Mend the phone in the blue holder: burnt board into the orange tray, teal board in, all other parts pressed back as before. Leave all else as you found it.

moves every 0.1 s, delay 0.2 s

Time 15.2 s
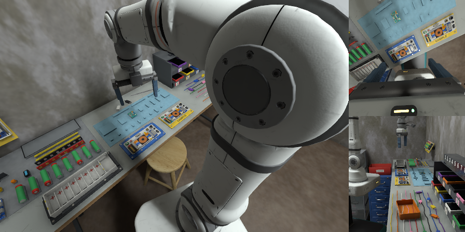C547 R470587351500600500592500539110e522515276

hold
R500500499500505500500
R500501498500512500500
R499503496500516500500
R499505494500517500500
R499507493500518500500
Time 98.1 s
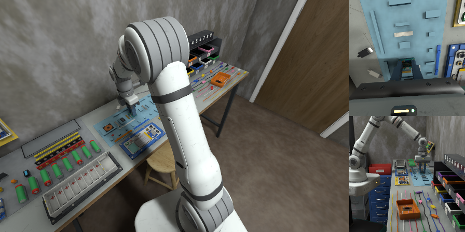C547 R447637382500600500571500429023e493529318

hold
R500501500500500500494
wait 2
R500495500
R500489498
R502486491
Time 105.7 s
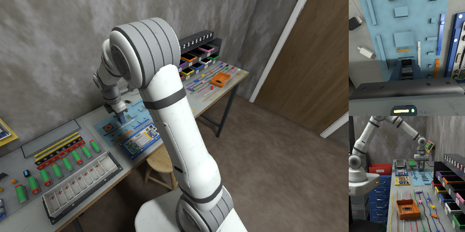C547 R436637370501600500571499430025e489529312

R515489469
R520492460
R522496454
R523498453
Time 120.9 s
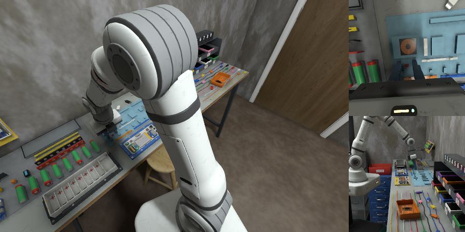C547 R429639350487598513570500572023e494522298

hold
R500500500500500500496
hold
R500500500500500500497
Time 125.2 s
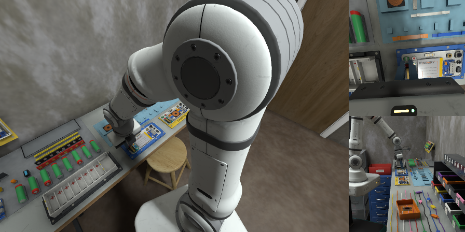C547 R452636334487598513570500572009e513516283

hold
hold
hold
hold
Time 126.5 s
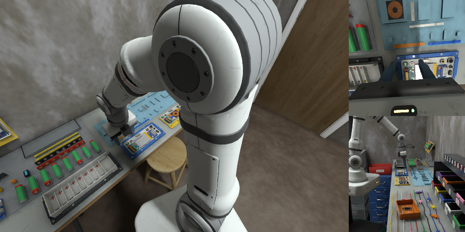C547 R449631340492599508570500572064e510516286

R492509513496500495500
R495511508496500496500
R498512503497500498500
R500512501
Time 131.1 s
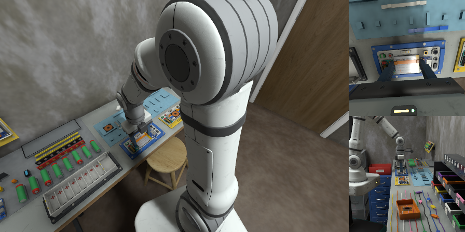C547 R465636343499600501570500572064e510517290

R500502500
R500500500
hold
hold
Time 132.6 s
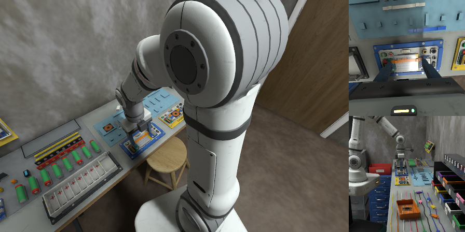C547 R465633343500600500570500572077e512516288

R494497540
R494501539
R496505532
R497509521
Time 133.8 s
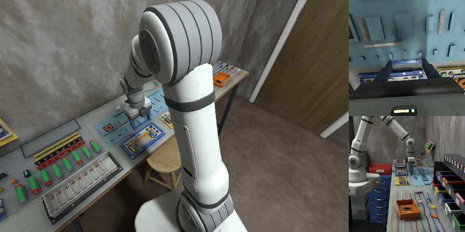C547 R462638365500600500570500572077e503522305

R500500500500500500492
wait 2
R500500500500500500492
hold
R500500500500500500492
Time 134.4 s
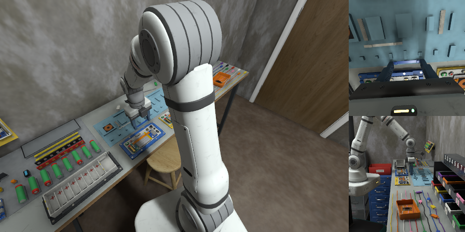C547 R462638365500600500570500572069e502522305

hold
R501500500500500500492
hold
hold
hold
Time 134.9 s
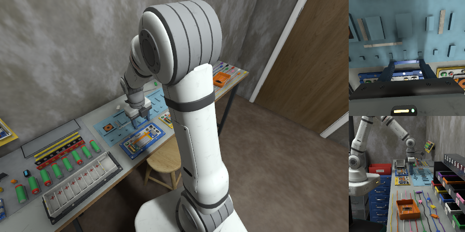C547 R462638365500600500570500572064e503522305

R500493500
R500486499
R501483493
R503485485
R506489475
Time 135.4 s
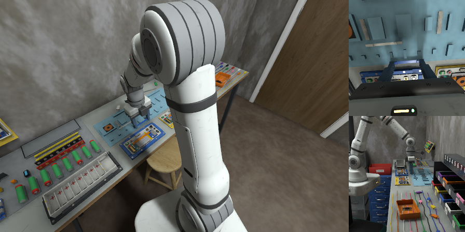C547 R462636365500600500570500572064e504521304

R508492468
R508496464
R508499464
R507502468
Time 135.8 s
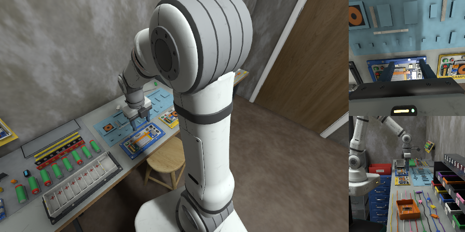C547 R464631356500600500570500572064e509518295

R506504475
R504506484
R502506491
R501505496
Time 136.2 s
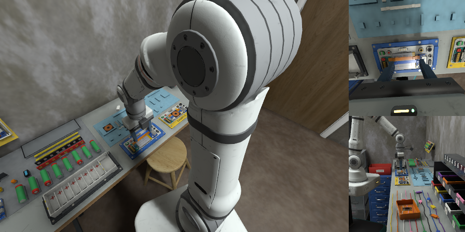C547 R467631342500600500570500572064e514516286

R500504498
hold
R500501500
hold
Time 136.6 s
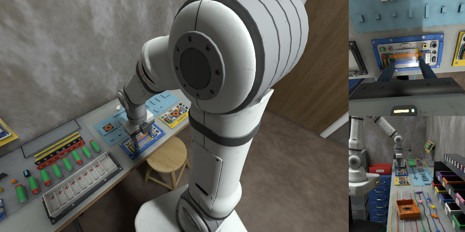C547 R468634340500600500570500572064e514516286

hold
R500502500
R500505500
R500509500
R500510500
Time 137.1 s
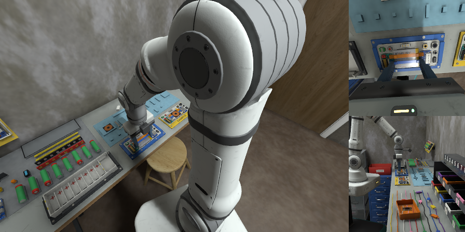C547 R468634340500600500570500572064e514516286

R500511500
R500515500
R500516500
R500515500
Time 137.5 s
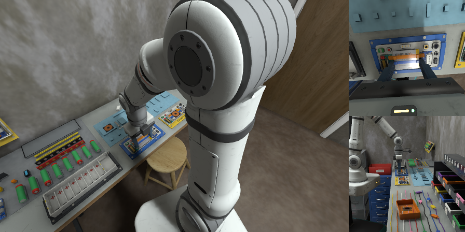C547 R468636340500600501570500572064e513516288

R500510500
R500504500
R500502500
R500501500
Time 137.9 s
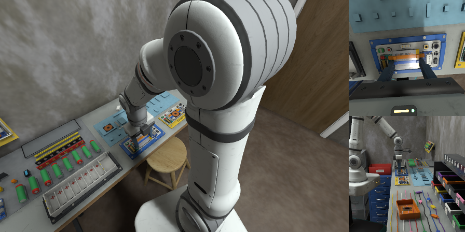C547 R468636340499600501570500572064e513516287

R500500500
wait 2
R500500500500500500510
R500500500500500500506
hold
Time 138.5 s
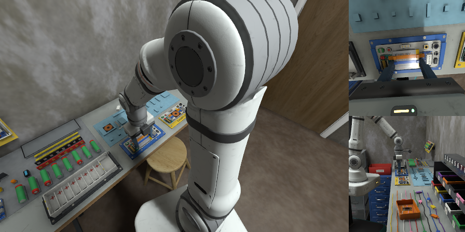C547 R468636340500600500570500572064e513516287

hold
hold
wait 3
R500495500500500500507
R499489501
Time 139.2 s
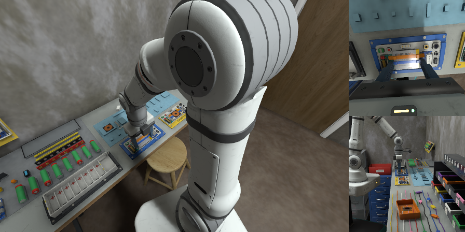C547 R468636340500600500570500572070e513516287

R494488507
R486491515
R477494525
R470496532
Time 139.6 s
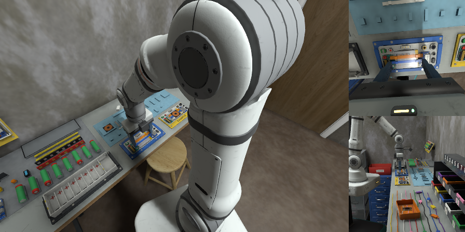C547 R466632342500600500570500572077e514516286

R467499536
R466501536
R471503531
R477506524
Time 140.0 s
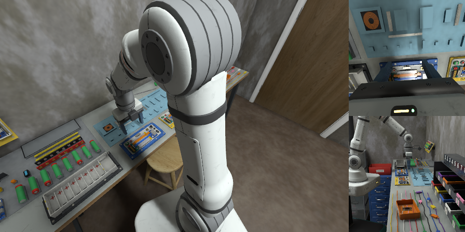C547 R454631355500600500570500572077e505519296

R485509516
R491511509
R496512504
R499512501
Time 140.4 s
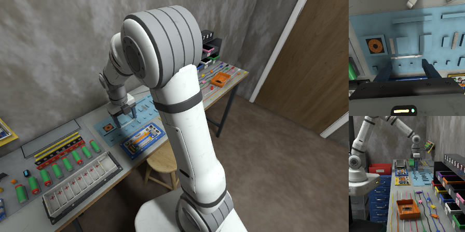C547 R445634364500600500570500572077e496524306

R501510500
R501506500
hold
hold
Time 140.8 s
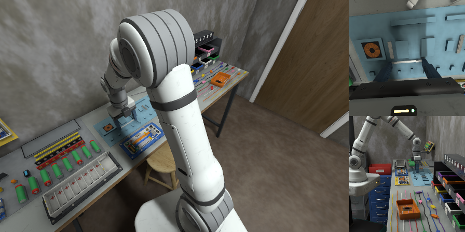C547 R444638365500600500570500572077e494525308

R500500500500500500492
hold
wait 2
R500501500500500500492
hold
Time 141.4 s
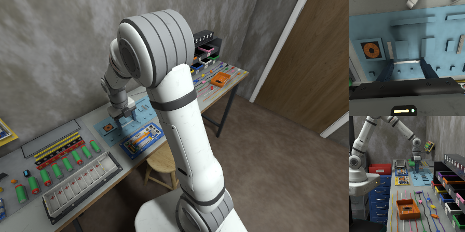C547 R444638365500600500570500572069e494525309

R500501500500500499492
hold
R500501500500500500492
hold
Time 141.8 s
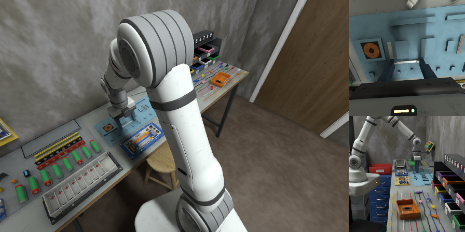C547 R444638365501600500570500572064e494525309

hold
R500493499
R501486499
R506483494
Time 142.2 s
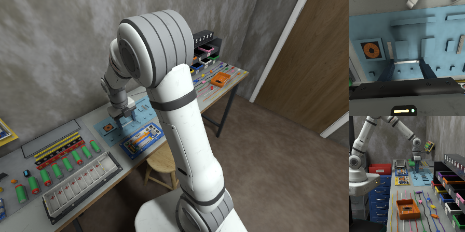C547 R444638365500600500570500572064e494525309

R511485488
R519489480
R525492474
R528496470
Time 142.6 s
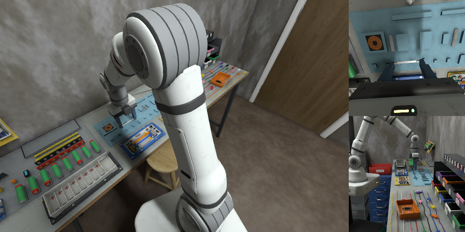C547 R448632361500600500570500572064e498523304

R529498469
R529500469
R529500470
R524502474
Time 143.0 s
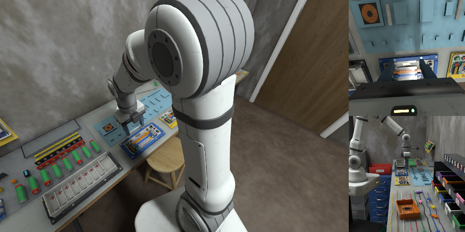C547 R459631349500600500570500572064e507518293

R519504480
R512506487
R507506492
R503505496
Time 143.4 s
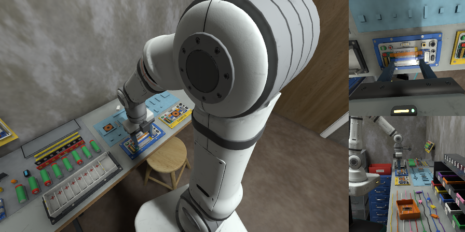C547 R469632339500600500570500572064e516516284

R501504499
hold
hold
hold
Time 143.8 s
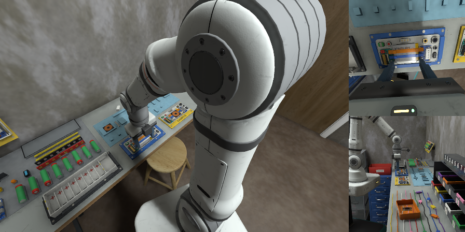C547 R470634337500600500570500572064e516516283

R500503500
R500506500
R500509500
R500510500
R500511500
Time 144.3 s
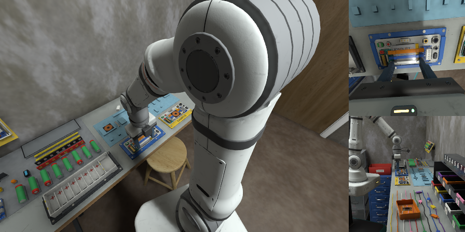C547 R470635338500600500570500572064e515516284

R500515500
R500516500
R500515500
R500510500
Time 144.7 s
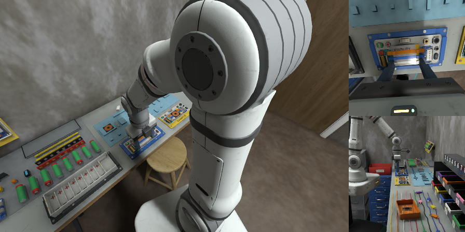C547 R470636338500600501570500572064e514516286

R500505500
R500502500
R500501500
hold
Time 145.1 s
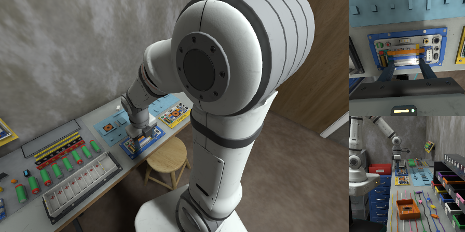C547 R470636338500600500570500572064e515516285

hold
R500500500500500500510
R500500500500500500506
hold
hold
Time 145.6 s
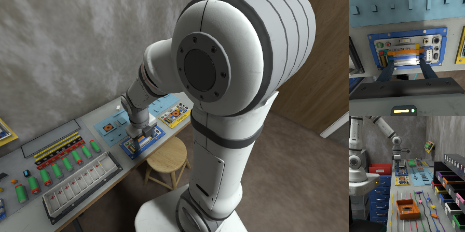C547 R470636337500600500570500572071e515516285

hold
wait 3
R500495500500500500487
R500489501500502500500
R499488505500508500500
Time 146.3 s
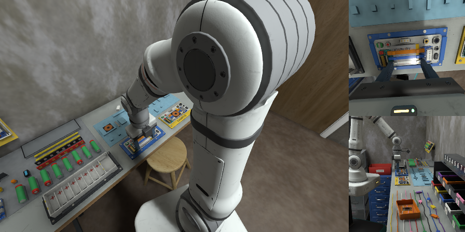C547 R470636337500600500570500572070e515516285

R498491511500515500500
R496494519500519500500
R495496524500520500500
R494498527500519500500
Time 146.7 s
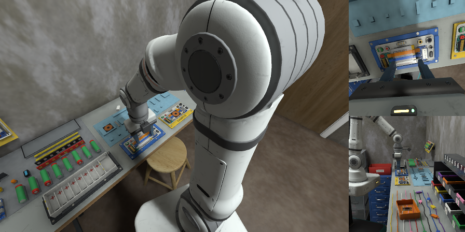C547 R470631341500600500580500561057e516516284

R494499528500519500500
R494500529500519500500
R494500529500519500500
R494500528500519500500
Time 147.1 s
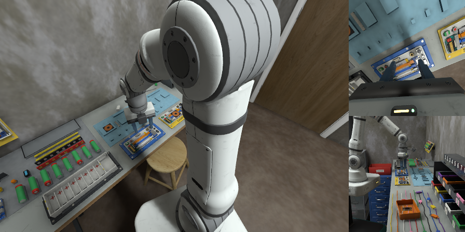C547 R467630352500600500593500536057e512517291

R494500528501520500500
R494500529501520500500
R494500529500519500500
R494501528500519500500
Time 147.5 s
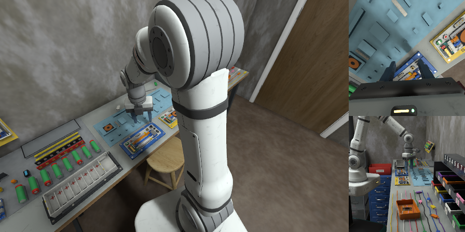C547 R464630364500600500600500507057e507519299

R494501528500519500500
R494500528500519500500
R494500529501519500500
R494500528501519500500
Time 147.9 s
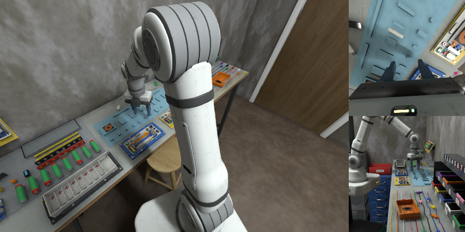C547 R462631376501600499598499479057e503523308

R495501527500519500500
R495504523500519500500
R496506518501519500500
R497508511501519500500
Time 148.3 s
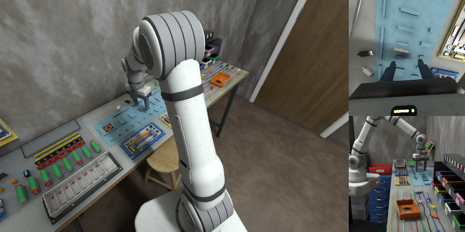C547 R459631388501600499588499452057e499527317

R499510507500518500500
R500513503500511500500
R500513501
R500510500
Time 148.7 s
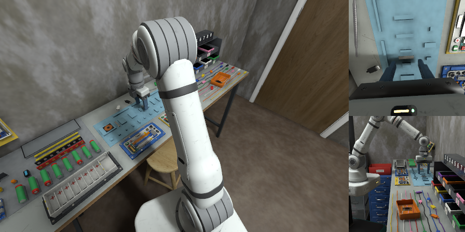C547 R458635393501600499572499431057e497530322

R500506500500500500500
hold
hold
R500500499
